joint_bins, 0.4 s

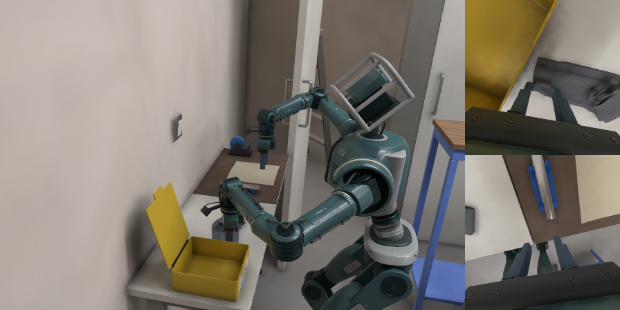R joints 120 47 -116 109 -71 80 -125, 430 -205 157, 0 1 -100, 1 -100 -1, 42. L joints 67 53 -69 105 79 -92 69, 457 241 50, 3 -6 -100, 35 -94 7, 38. Torso joints 328. Base. Camera 145 1406 845, 24 -90 -37, -96 -27 3

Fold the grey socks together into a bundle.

128 128 128 128 128 128 128 96 117 127 125 120 118 140 135 87 128 128 128 128
